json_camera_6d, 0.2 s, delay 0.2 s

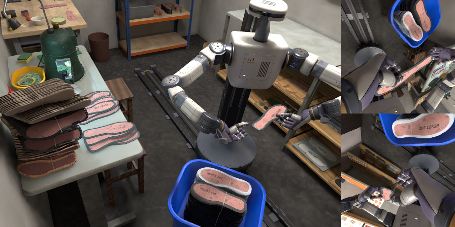R 334 71 1171, 93 -27 26, 2 73 68, 44, tips 15 17 125, 21 77 125, 4 76 126, -13 77 121, -28 79 109. L 508 18 1234, -89 -30 34, 10 -86 -49, 0, tips 15 -38 124, 21 -54 125, 4 -51 125, -12 -48 122, -28 -49 109. Base. Camera 1706, 6 -76 -65
{"right": {"position": [0.334, 0.071, 1.171], "rotation": [0.371, 0.630, -0.683, 0.023, 0.728, 0.685], "gripper": 0.044, "thumb": [0.015, 0.017, 0.125], "index": [0.021, 0.077, 0.125], "middle": [0.004, 0.076, 0.126], "ring": [-0.013, 0.077, 0.121], "little": [-0.028, 0.079, 0.109]}, "left": {"position": [0.508, 0.018, 1.234], "rotation": [-0.445, 0.405, -0.799, 0.100, -0.864, -0.493], "gripper": 0.000, "thumb": [0.015, -0.038, 0.124], "index": [0.021, -0.054, 0.125], "middle": [0.004, -0.051, 0.125], "ring": [-0.012, -0.048, 0.122], "little": [-0.028, -0.049, 0.109]}, "base": [0.000, 0.000, 0.000]}

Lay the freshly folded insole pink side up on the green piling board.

{"right": {"position": [0.376, 0.054, 1.193], "rotation": [0.327, 0.553, -0.767, 0.057, 0.798, 0.600], "gripper": 0.027, "thumb": [0.015, 0.026, 0.125], "index": [0.021, 0.068, 0.125], "middle": [0.004, 0.066, 0.126], "ring": [-0.013, 0.069, 0.121], "little": [-0.028, 0.071, 0.109]}, "left": {"position": [0.508, 0.017, 1.234], "rotation": [-0.444, 0.404, -0.800, 0.101, -0.864, -0.493], "gripper": 0.001, "thumb": [0.015, -0.049, 0.121], "index": [0.021, -0.048, 0.123], "middle": [0.004, -0.049, 0.124], "ring": [-0.012, -0.046, 0.121], "little": [-0.027, -0.050, 0.109]}, "base": [0.000, 0.000, 0.000]}
